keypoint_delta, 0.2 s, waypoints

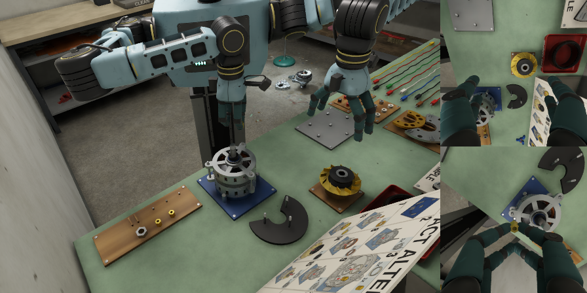R -2 430 596, -1 100 0, -22 0 -98, 6, tips 19 -10 129, 19 12 131, -19 5 128, -19 -4 128. L 234 392 525, 0 100 0, 59 0 -81, 108, tips 19 62 132, 19 -62 131, -19 -62 131, -19 63 131. Base. Camera 611, -6 65 76, 100 9 0

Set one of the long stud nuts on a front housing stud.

R503505504499500492502500503t500527483i500456464m500465471r500534471 L499500500503500496498500503t500500500i500500500m500499501r500500500 B500500500
